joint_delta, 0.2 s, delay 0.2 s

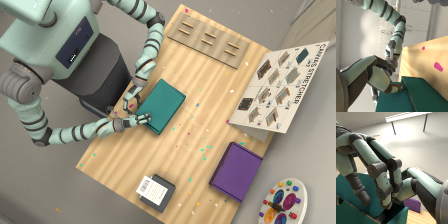R joints 8 34 -26 120 29 -4 31, 452 -79 959, 50 77 -40, 60 3 80, 3, tips 10 30 104, 18 44 104, 2 46 103. L joints 40 27 -45 118 76 -56 -37, 382 -86 947, 45 -50 -74, 39 85 -35, 35, tips 13 -15 105, 18 -63 105, 4 -63 105. Torso joints 252. Base. Camera 608 -183 1902, -9 17 -98, 86 50 1

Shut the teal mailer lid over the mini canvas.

R500501499500502494502497t505520491i500491497m502489494 L550550551534588460541499t499499500i500500500m500499500 B500500500
